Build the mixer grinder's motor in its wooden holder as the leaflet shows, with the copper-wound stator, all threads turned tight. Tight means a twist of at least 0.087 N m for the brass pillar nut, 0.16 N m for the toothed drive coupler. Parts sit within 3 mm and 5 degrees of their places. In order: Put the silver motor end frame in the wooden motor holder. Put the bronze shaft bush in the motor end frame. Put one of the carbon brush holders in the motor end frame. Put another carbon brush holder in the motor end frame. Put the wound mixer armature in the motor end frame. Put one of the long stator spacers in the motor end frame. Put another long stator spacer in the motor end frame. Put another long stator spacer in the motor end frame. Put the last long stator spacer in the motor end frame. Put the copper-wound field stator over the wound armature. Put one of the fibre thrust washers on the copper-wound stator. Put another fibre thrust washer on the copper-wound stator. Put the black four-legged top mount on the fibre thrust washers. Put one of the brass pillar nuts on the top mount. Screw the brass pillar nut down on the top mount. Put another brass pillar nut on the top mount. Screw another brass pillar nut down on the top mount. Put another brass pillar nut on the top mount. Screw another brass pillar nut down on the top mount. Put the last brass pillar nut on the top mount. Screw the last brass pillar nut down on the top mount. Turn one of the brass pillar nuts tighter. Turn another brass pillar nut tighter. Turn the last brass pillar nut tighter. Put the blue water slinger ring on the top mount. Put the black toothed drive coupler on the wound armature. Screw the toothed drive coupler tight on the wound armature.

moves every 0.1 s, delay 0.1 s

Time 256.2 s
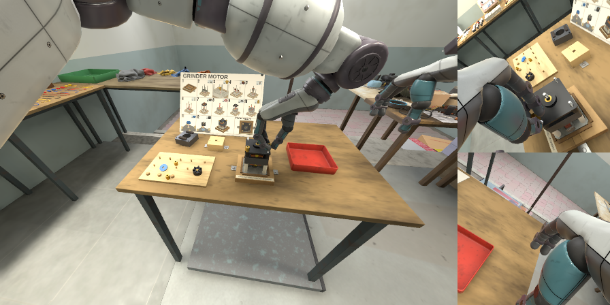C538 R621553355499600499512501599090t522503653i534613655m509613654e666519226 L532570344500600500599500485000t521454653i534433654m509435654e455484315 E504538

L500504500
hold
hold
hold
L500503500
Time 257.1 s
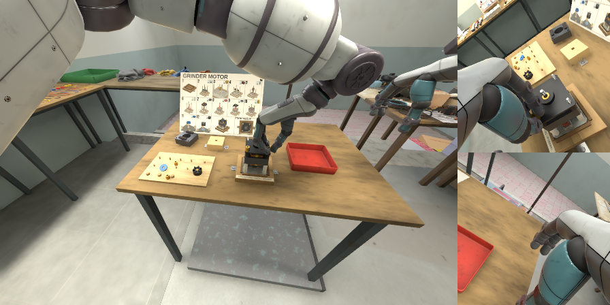C538 R621553354499600499512501599090t522503653i534613655m509613654e666519227 L532572344499600500599501485000t521454653i534433654m509435654e455484315 E504538

hold
L499501500500523500500
L499501500500546500500e473491497
L498500499500556500500e457499501
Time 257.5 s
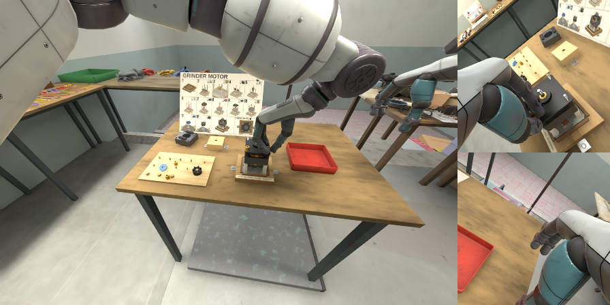C538 R621553354499600499512501599090t522503653i534613655m509613654e666519226 L531572344499600500593501464000t521454653i534433654m509435654e453483315 E504538

L498500499500557499500e446512506
L498501500500558499500e437526509
L497501499500558499500e431530506
L497500500500557499500
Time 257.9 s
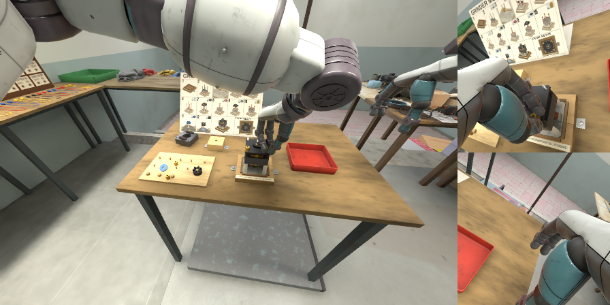C538 R621553354499600499512501599090t522503653i534613655m509613654e666519226 L531572344498600500526500403000t521454653i534433654m509435654e426490317 E504538

L497500500500557499500t500492498i498506498m500501500e433527495
L497500500500553498500e440526492
L497500501499549498500
L497500501499544498500e459525493
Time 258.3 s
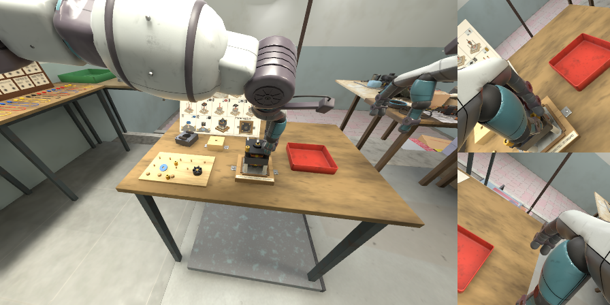C538 R621553354499600499512501599090t522503653i534613655m509613654e666519226 L531572344498600500451499413000t521453653i534432655m509434654e403501315 E504538

L498501502499540498500
L498501502499537498500
L498500502499535499500e484523500
L498501502499534499500e493519502
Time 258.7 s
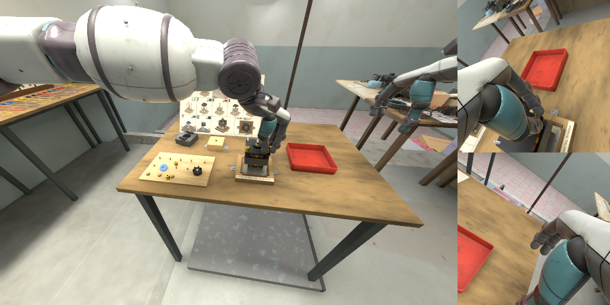C538 R621553355499600499512501599090t522503653i534613655m509613654e666519226 L530572344499600501412499452000t521452653i534432655m509434655e394510314 E504538

L499500502499534499500e497519504
L499500502499534499500
L499501502499536500500
L499501502499538500500e517531514
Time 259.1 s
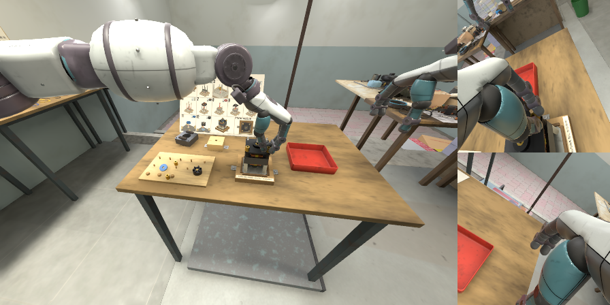C538 R621553354499600499512501599090t522503653i534613655m509613654e666519226 L530572345499600501400499501000t521452653i534432655m509434655e395520317 E504538

L500501502499540500500
L500501502499545501500t500495498m500504498e537524518
L500501502499549501500
L501501502499553501500e554514518
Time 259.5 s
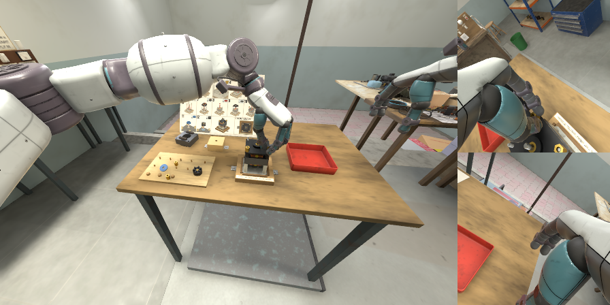C538 R621553355500600499512501599090t522503653i534613655m509613654e666519227 L530572345500600501420500560000t521452652i534432655m509434654e408531324 E504538

L501501501499556502500
L501500501500558502500e564502513
L501501500500557502500m500502500
L501500500500539502500t500498499i500502499m500501500e543495505
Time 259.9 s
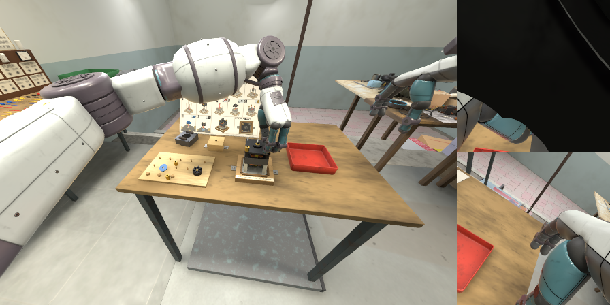C538 R621553355499600499512501599090t522503653i534613655m509613654e666519227 L531572345502600501490500599000t521453653i533432655m509434654e432534330 E504538

Lt500499500i500499500m500499500
L499500500500503502500t500500499
Lt500501500i500499500m500498500
Li500498500m500498500
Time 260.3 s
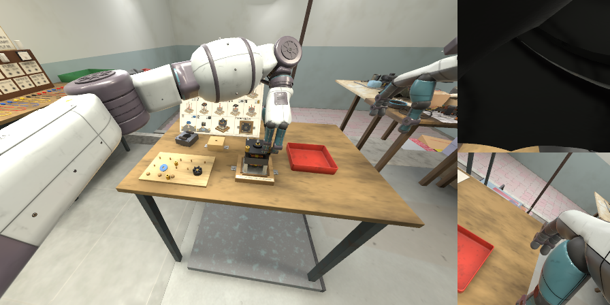C538 R621553355499600499512501599090t522503653i534613655m509613654e666519226 L531572345500600500504500600002t521454652i534431655m509434654e437533330 E504538

Lt500502500i500497500m500496500
Lt500506500i500492500m500491500
Lm500489500
Lt501504501i500496500m501490501
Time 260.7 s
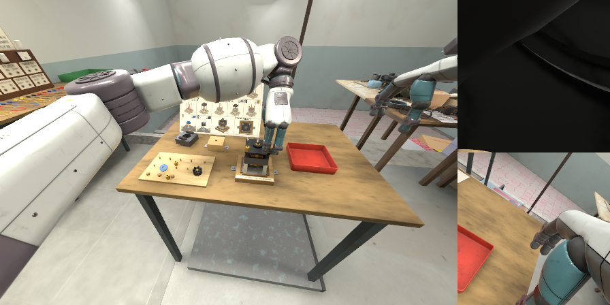C538 R621553355499600499512501599090t522503653i534613655m509613654e666519226 L531572345499600500504500600014t520459652i534424655m509425654e437533330 E504538

Lm501497501
Lm500501501
Lm500503500
hold
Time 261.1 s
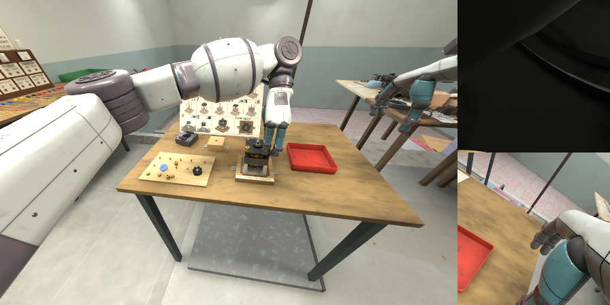C538 R621553355499600499512501599090t522503653i534613655m509613654e666519226 L531572345499600500504500600017t521460653i534424655m509423655e437533330 E504538

hold
L499500500500477500500
L499500500501454500500e455501495
L496500500500443499500e441497491
L497498499500443499500e439495487
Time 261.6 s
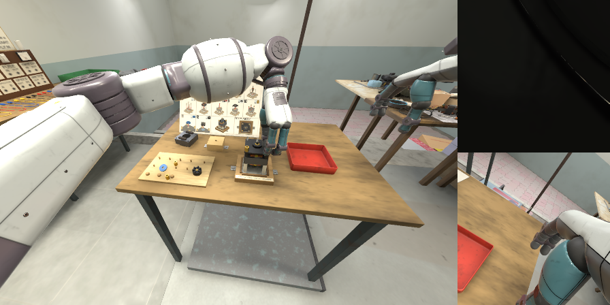C538 R621553354499600499512501599090t522503653i534613655m509613654e666519226 L531572345498600501463498593016t521460653i534424655m509424655e422532328 E504538

L498498499500444498500e441492484
L499499498500447498500e445483481
L499499498500452497500
L500499498501457497500
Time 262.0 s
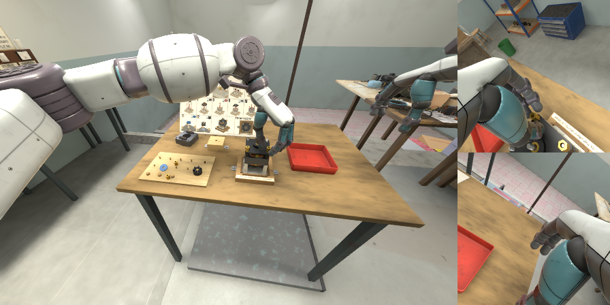C538 R621553354499600499512501599090t522503653i534613655m509613654e666519226 L530572345497600500408497539016t521460653i534424655m509424655e402525321 E504538

L500499498501459498500e473471483
L500499498501462498500e482465484
L500499498501465498500
L500500498500466499500e497465488
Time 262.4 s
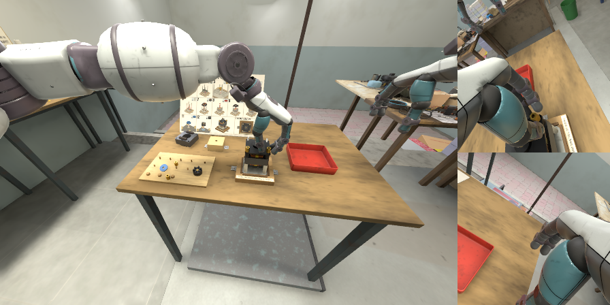C538 R621553355499600499512501599090t522503653i534613655m509613654e666519227 L530572344499600500402499482016t521460653i534424655m509424655e394512315 E504538

L500499499501466499500e501473492
L501500499501466500500e503493500
L501501499501466500500
L501500500501464500500
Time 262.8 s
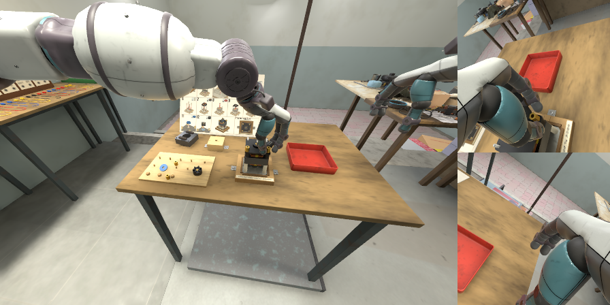C538 R621553355499600499512501599090t522503653i534613655m509613654e666519227 L530572344499600499422499438016t521460653i534424655m509424655e396506314 E504538

L502499499501459500500
L502499499501455500500
L502500499501451501500e549476508
L502500500501447502500
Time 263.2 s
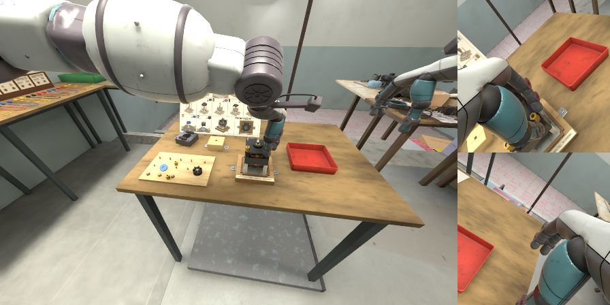C538 R621553355500600499512501599090t522503653i534613655m509613654e666519227 L531572344501600499471499404016t521460653i534424655m509424655e410498317 E504538

L503500500501443502500e566479508
L503500501501442502500t500499500i500501500m500501500e568484506
L502500501501442502500t500496500i500505500m500504500
L500501501500443502500t500495500m500505500e556501505
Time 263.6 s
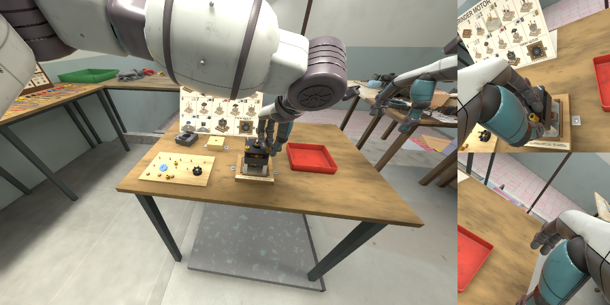C538 R621553355499600499512501599090t522503653i534613655m509613654e666519227 L532572344501600500550499414015t521460653i534424655m509425654e435493320 E504538

L500500501500459502500t500495500i500506500
L502500500500482502500t500495500i500506500m499500500
Lt500495500i500506500
Lt500495500i500506500
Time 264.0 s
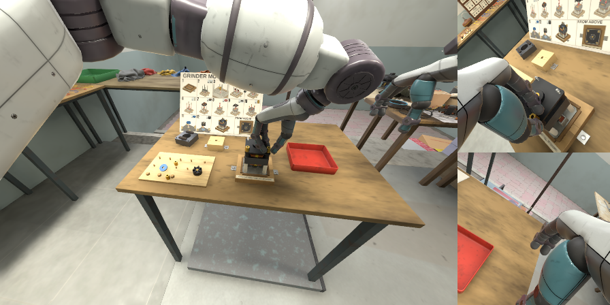C538 R621553354499600499512501599090t522503653i534613655m509613654e666519226 L532572344500600501584500446004t522454654i534431655m509427655e445494321 E504538

Lt500499499i499502499m500502499
L500500500t500496498i499504498m500503499
L499500499500516500500t500495498m500504499
L499500499500539500500e468496497
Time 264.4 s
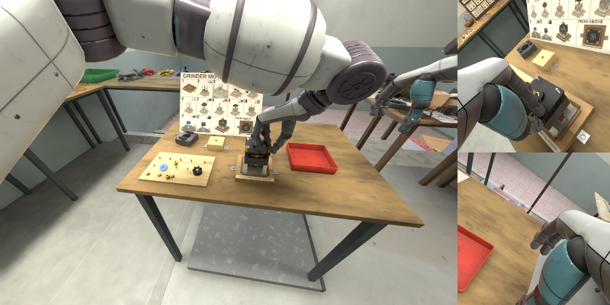C538 R621553354499600499512501599090t522503653i534613655m509613654e666519226 L532572344500600500583501444001t521452653i534433655m509428655e443494320 E504538

L498499498500553500500t501494498m500504498
L497499498500557500500t501493498i499504499e442502494
L497500499500558499500t501492498m500504498e435510493
L497499499500558499500t501492497i498505498e432518492
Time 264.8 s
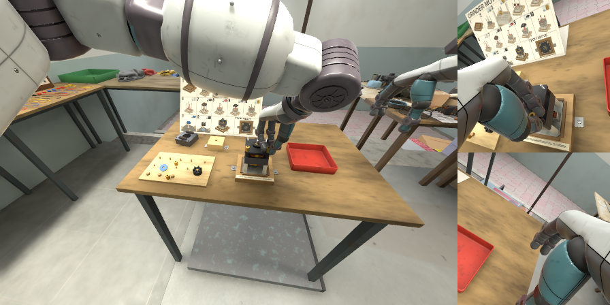C538 R621553354499600499512501599090t522503653i534613655m509613654e666519226 L532572344498600500522501402000t522451653i534433655m509429654e422494318 E504538

L497499500499554498500e437523491
L497499501499548498500m500504498e447521490
L497499501500544498500e457515489
L498499501500541498500
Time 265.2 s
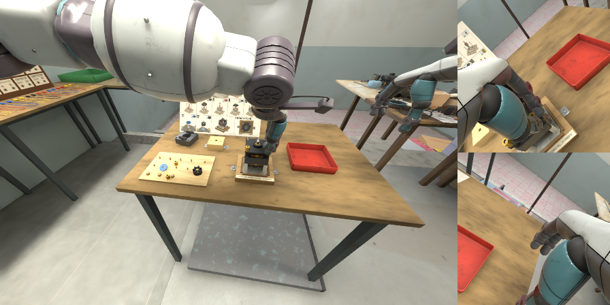C538 R621553354499600499512501599090t522503653i534613655m509613654e666519226 L531572343498600500449499414000t522451652i534434654m509429654e401501314 E504538

L498499502499538498500e476520496
L498499502499536499500
L499499502499535499500
L499499503499535499500e493536507
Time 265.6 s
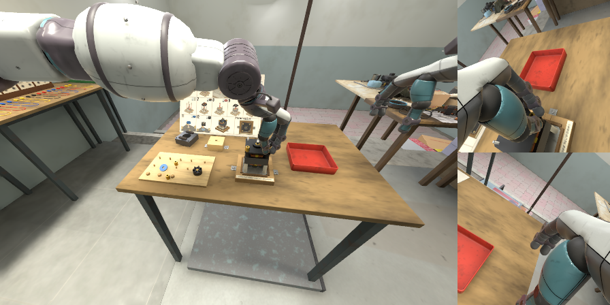C538 R621553355499600499512501599090t522503653i534613655m509613654e666519226 L530573344498600501411499453000t522451652i534433655m509429654e394511314 E504538

L499499503499535499500
L499499503499536499500
L500499503499538500500
L500499503499540500500e525528515
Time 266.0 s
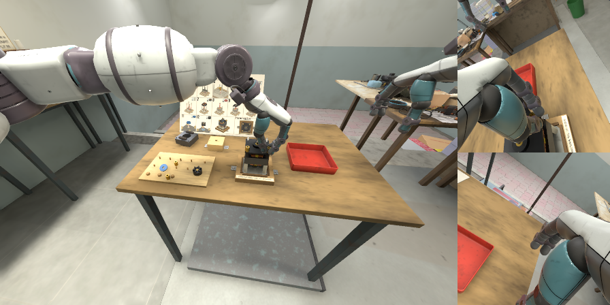C538 R621553355499600499512501599090t522503653i534613655m509613654e666519226 L530573344500600501400500504000t522451652i534433655m509429654e396526319 E504538

L501499503499545501500
L501499503499549501500e545518518
L502500502499553501500
L503499502499555501500e559508516
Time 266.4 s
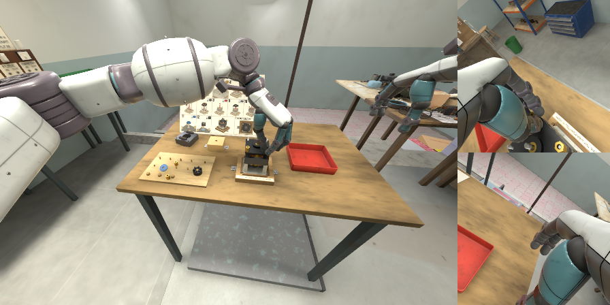C538 R621553355500600499512501599090t522503653i534613655m509613654e666519226 L530573345500600501424499565000t522450652i534433655m509428654e413535326 E504538

L503499502499557502500e563501513
L503499501500557502500e564494510
L503499500500543502500t500494499i499504499m500504499e547488505
L502499499500521502500t500501500i500498500m500500499
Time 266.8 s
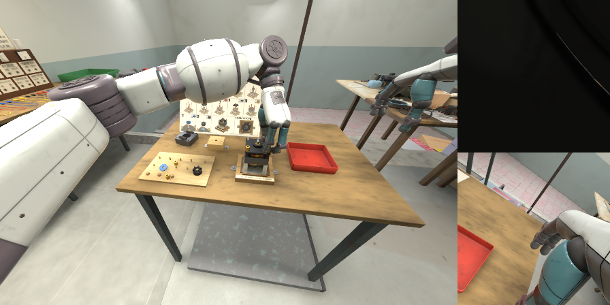C538 R621553354500600499512501599090t522503653i534613655m509613654e666519226 L531572346501600500494500600000t522451652i534433655m509429654e435534330 E504538

Lt500507500i500492500m500496500
Lt500509500i501490500m500495500
Lt500509501i500492500m500495501
Lt500505501i500497500
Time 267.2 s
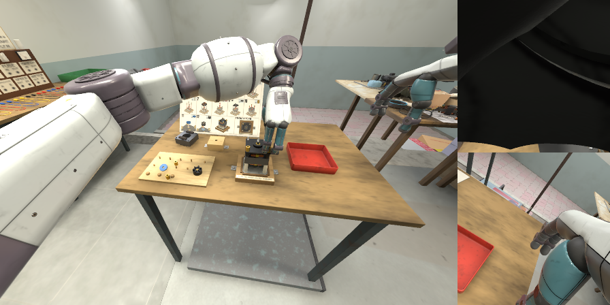C538 R621553354499600499512501599090t522503653i534613655m509613654e666519226 L531572346500600500504500600012t522458653i534425655m509425654e437532330 E504538

Lt500501500m500499500
hold
Lm500501500
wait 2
L500500500500486500500
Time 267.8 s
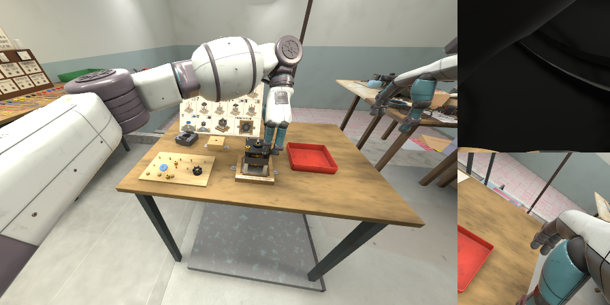C538 R621553354499600499512501599090t522503653i534613655m509613654e666519226 L531572346500600500504500600016t522460653i534424655m509424654e437532330 E504538

L499500500500463500500e464499496
L497500500500447500500
L496499499500443499500e438495488
L497499498500444498500e439492485
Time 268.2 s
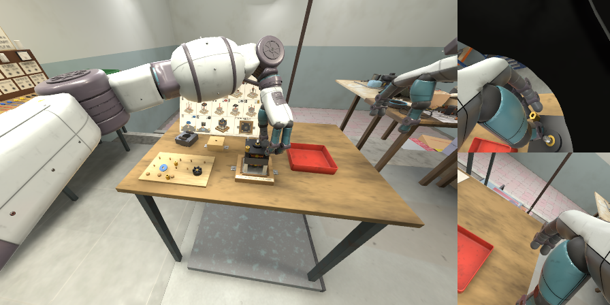C538 R621553355499600499512501599090t522503653i534613655m509613654e666519226 L531573345497600501443498582015t521459653i534424655m509424655e419532327 E504538

L499498498500445498500
L500499498500449497500e451481481
L500499498501455497500
L499499498501459498500
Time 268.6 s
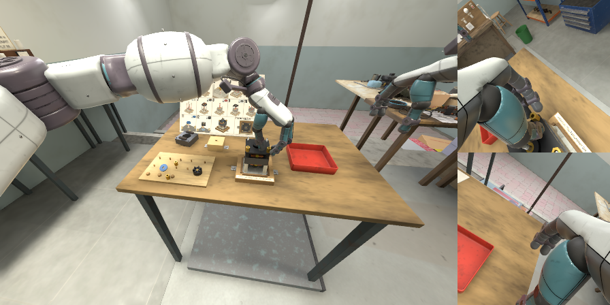C538 R621553355499600499512501599090t522503653i534613655m509613654e666519226 L531572345498600500402498522015t522460653i534424655m509424654e400523320 E504538

L499500498500462498500e478467483
L500499498501464498500
L501499498501466499500
L501499498501466499500
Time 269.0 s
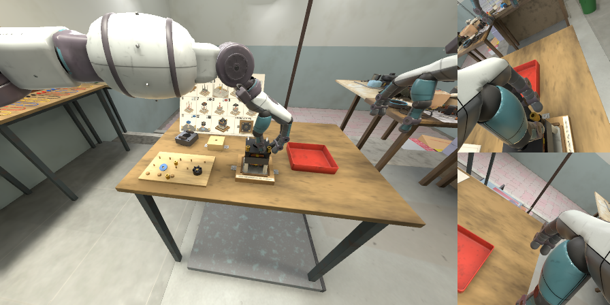C538 R621553354499600499512501599090t522503653i534613655m509613654e666519226 L531572344499600500405499470015t522460653i534424655m509424654e394508314 E504538

L500500499501466499500e503487497
L500500499501465499500e504508505
L500501500501465500500e511521512
L501501500501460501500e521524517
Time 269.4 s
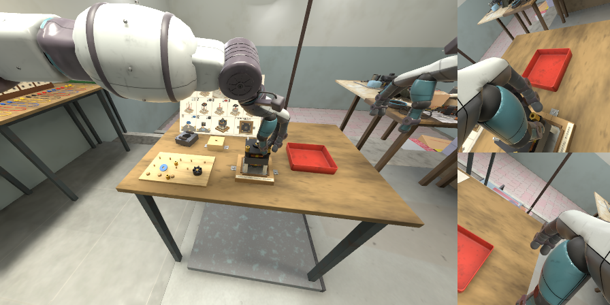C538 R621553355499600499512501599090t522503653i534613655m509613654e666519227 L530572344500600499431499427015t522460653i534424655m509424654e397509315 E504538

L503500499501454501500
L503500499501449501500
L503499499501446501500
L503500500501444502500e565477510
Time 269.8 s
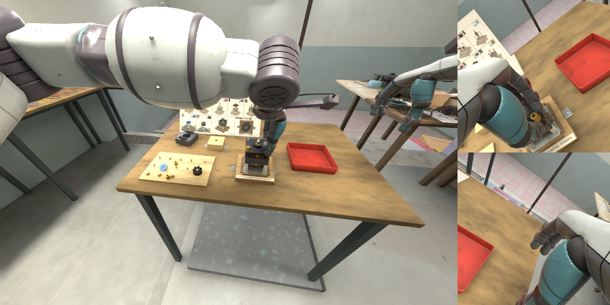C538 R621553354500600499512501599090t522503653i534613655m509613654e666519227 L531572344501600499496499400015t522460653i534424655m509424654e413509322 E504538

L503500501501444502500e567469504
L502500501501444502500t500499500i500503500m500503500e564465498
L500500501500444502500t500497501i500505500m500504501e561468494
L501499501500454502500i500505500e548475493
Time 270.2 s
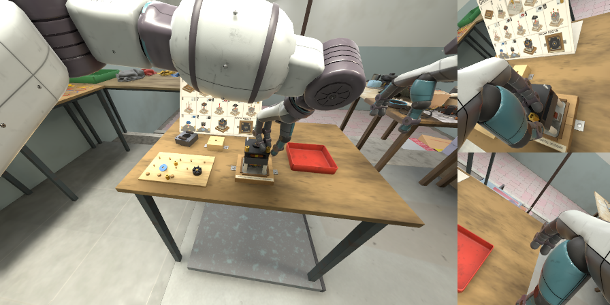C538 R621553355499600499512501599090t522503653i534613655m509613654e666519227 L532573344501600500570499429012t522459653i534426655m509427655e438497322 E504538

L502499500500475502500t500496500i500505500m500505500
L501499500500492502500t500494500i500505500m500501499
Li500505500
Lt500495500i500506500
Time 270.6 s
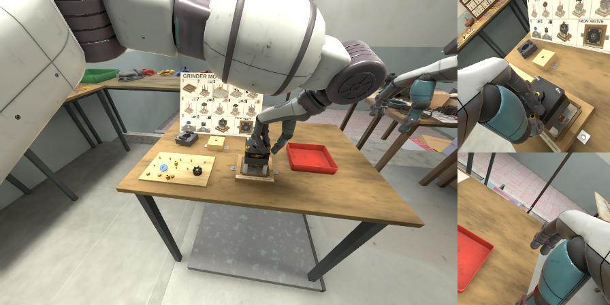C538 R621553355499600499512501599090t522503653i534613655m509613654e666519226 L532572344500600500584501446003t522454654i534431655m509429655e445494321 E504538

Lt500499499i499502499m500501499
L500500500500511500500t500496498i499502498m500503499
L500501499500532500500t500494498i498503498m500504499e474497498
L499500498500550499500
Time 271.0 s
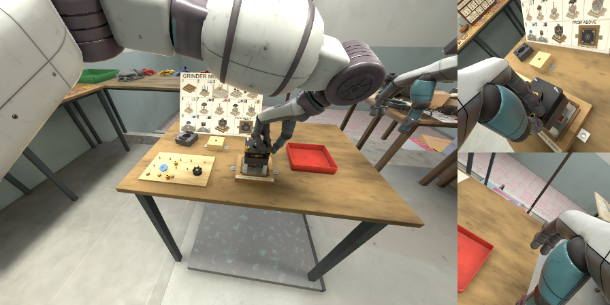C538 R621553354499600499512501599090t522503653i534613655m509613654e666519226 L532572344499600500572501430001t522452653i534433654m509429654e440493320 E504538

L498499498500557499500
L497500499500557499500t501494498i499504499m500505498
L497500499500557499500t501493498
L497500499500555499500t501492497i499505498e435522491
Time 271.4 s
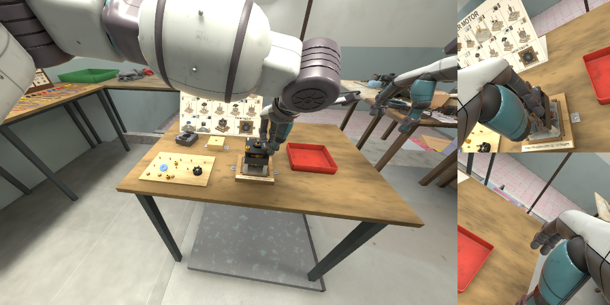C538 R621553354499600499512501599090t522503653i534613655m509613654e666519226 L531572344498600500497500400001t522452653i533433655m509430655e417499319 E504538

L497500500499551498500m499506497
L497500500499547498500e454525491
L497500501499543498500t500492498
L498499501499539498500
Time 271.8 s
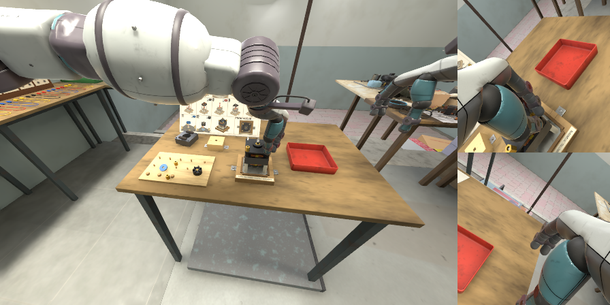C538 R621553354499600499512501599090t522503653i534613655m509613654e666519226 L531572344498600501433500426000t522452653i534433655m508431654e398508315 E504538

L498499502499537499500e481523498
L498500502499536499500
L499499502498535499500
L499500503498535499500
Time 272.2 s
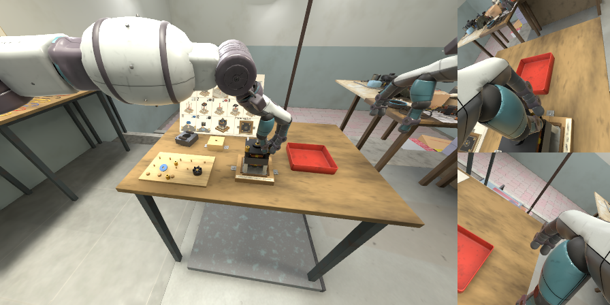C538 R621553355499600499512501599090t522503653i534613655m509613654e666519226 L530572344499600501405499470000t522451653i534432655m508431654e393518316 E504538

L500500503498537500500
L500500503499539500500
L500500503499541500500
L500500503498544500500
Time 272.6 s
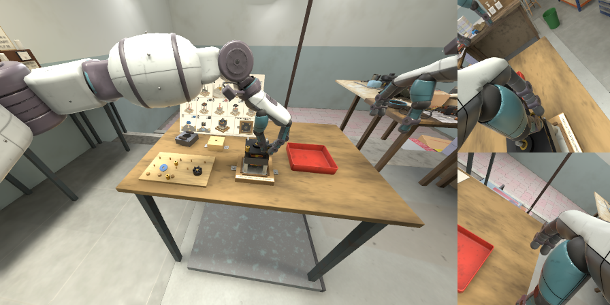C538 R621553355500600499512501599090t522503653i534613655m509613654e666519227 L530572345500600502404499526000t522451653i534432655m508431654e399531321 E504538

L501500503498548501500e544518517
L502500502499553501500
L502500502499556502500e562505516
L503500501499557502500
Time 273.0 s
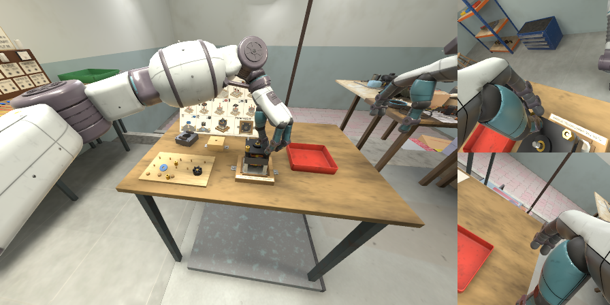C538 R621553354500600499512501599090t522503653i534613655m509613654e666519226 L530572345501600501439500579000t522451653i534432655m508431654e413537326 E504538

L503500501500557502500m500504499e562492509
L502500500500543502500t500494498i499504499m500503499e545485505
L502499500500520503500t500501499i499499499m501498500
Lt499507500i500494500m501494500
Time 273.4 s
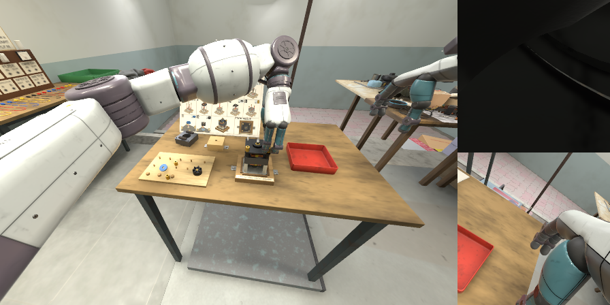C538 R621553354499600499512501599090t522503653i534613655m509613654e666519227 L531572346501600500504500600000t522451653i534432655m508431654e436534330 E504538

Lt499509500i500492500m501493500
Lt499509501i500493500m500493501
Lt500504501i500496500
Lt500501500i500499500
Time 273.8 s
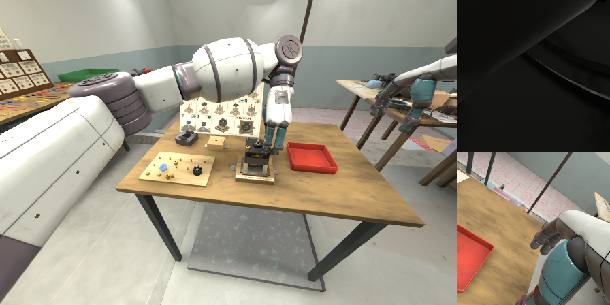C538 R621553354499600499512501599090t522503653i534613655m509613654e666519226 L531572346499600501504499600017t521461653i534423654m509423654e437534330 E504538

Lm500501500
Li500501500
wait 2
L499500499500477500500e476493497
L498500499500454500500e453491494
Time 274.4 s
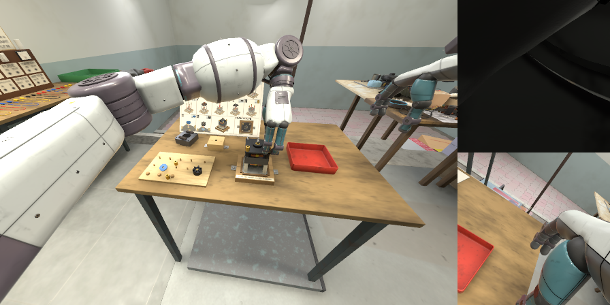C538 R621553354499600499512501599090t522503653i534613655m509613654e666519226 L531572345499600501492499600016t521460653i534424655m509424654e434533330 E504538

L495499499500444499500
L496500498500443498500e438495487
L498499498500444498500e439488483
L499499498500446498500
